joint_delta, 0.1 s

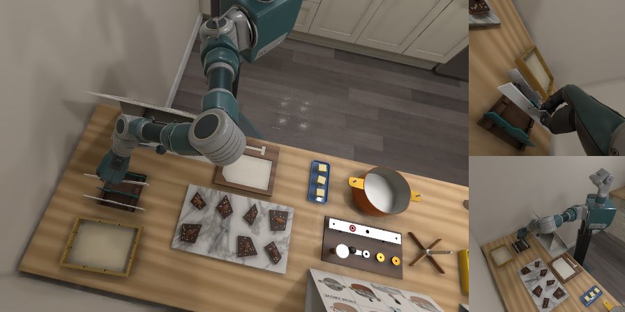R joints 107 35 111 123 -27 -61 -146, 99 -643 99, -29 -35 -89, 63 -77 9, 0, tips 15 40 124, 25 52 125, 6 55 125, -9 40 63, -21 40 57. Torso joints 758. Base. Camera 491 -525 935, -23 28 -93, 64 76 7

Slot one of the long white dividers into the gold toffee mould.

R532472456466443551552500t502518493i497491496m499492496r499500497l501501498 B500500500
